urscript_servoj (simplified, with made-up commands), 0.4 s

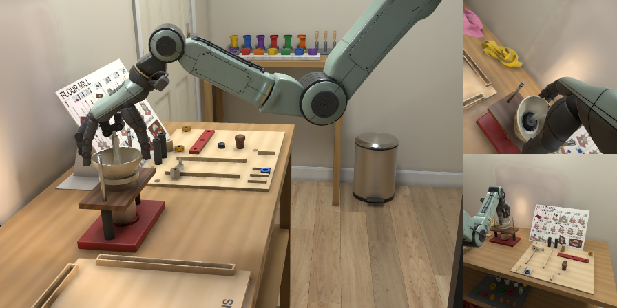R joints -55 33 86 -1 -82 -2, 469 572 177, 3 -2 -100, 57 82 0, 104, tips 19 -4 148, 31 119 150, 8 119 150, -14 51 67. Torso joints 741. Base. Camera -524 1048 582, 73 -58 -36, -63 -77 -3
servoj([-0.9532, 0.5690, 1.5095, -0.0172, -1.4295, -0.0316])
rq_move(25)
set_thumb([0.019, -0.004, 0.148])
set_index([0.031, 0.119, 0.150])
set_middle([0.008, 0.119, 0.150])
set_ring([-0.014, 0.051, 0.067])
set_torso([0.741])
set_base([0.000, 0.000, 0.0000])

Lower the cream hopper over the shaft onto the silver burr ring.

rq_move(4)
set_thumb([0.019, -0.010, 0.148])
set_index([0.031, 0.125, 0.149])
set_middle([0.008, 0.125, 0.150])
set_ring([-0.014, 0.051, 0.068])
set_base([0.000, 0.000, -0.0003])
